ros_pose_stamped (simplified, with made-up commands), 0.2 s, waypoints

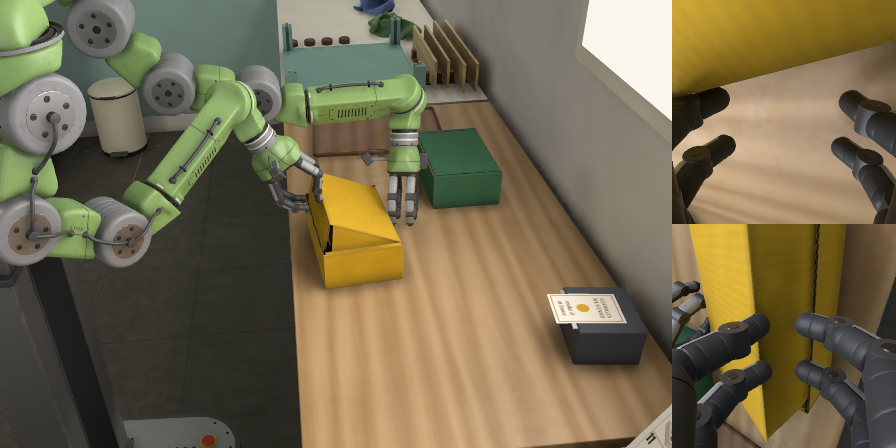R 450 83 1009, 51 8 -86, -85 -13 -52, 15, tips 18 -16 146, 18 15 146, -18 15 146, -18 -17 146. L 648 153 909, -4 -41 -91, 21 89 -41, 71, tips 18 43 147, 18 -43 146, -18 -43 146, -18 43 147. Base. Camera 483 -1092 1711, 1 84 -55, 100 -4 -3
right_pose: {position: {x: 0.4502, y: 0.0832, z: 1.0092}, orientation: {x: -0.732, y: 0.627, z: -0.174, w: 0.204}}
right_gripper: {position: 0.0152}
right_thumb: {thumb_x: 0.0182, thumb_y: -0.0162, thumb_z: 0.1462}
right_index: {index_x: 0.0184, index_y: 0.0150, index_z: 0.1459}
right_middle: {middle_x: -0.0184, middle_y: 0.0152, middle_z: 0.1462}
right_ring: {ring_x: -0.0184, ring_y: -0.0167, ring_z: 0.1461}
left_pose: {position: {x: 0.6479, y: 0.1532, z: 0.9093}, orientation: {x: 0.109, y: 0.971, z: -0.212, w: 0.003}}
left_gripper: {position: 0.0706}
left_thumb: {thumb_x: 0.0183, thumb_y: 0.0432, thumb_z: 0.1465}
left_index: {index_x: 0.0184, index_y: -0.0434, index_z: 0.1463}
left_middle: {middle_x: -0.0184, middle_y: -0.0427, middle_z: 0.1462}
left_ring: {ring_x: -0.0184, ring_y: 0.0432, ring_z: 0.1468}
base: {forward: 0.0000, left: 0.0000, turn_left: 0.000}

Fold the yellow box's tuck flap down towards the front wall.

right_pose: {position: {x: 0.4549, y: 0.0834, z: 1.0196}, orientation: {x: -0.732, y: 0.628, z: -0.170, w: 0.202}}
right_gripper: {position: 0.0171}
right_thumb: {thumb_x: 0.0182, thumb_y: -0.0163, thumb_z: 0.1467}
right_index: {index_x: 0.0184, index_y: 0.0169, index_z: 0.1462}
right_middle: {middle_x: -0.0184, middle_y: 0.0162, middle_z: 0.1462}
right_ring: {ring_x: -0.0184, ring_y: -0.0165, ring_z: 0.1465}
left_pose: {position: {x: 0.6473, y: 0.1527, z: 0.9099}, orientation: {x: 0.110, y: 0.971, z: -0.211, w: 0.003}}
left_thumb: {thumb_x: 0.0183, thumb_y: 0.0433, thumb_z: 0.1470}
left_index: {index_x: 0.0184, index_y: -0.0438, index_z: 0.1460}
left_middle: {middle_x: -0.0184, middle_y: -0.0424, middle_z: 0.1460}
left_ring: {ring_x: -0.0184, ring_y: 0.0438, ring_z: 0.1465}
base: {forward: 0.0000, left: -0.0001, turn_left: 0.000}
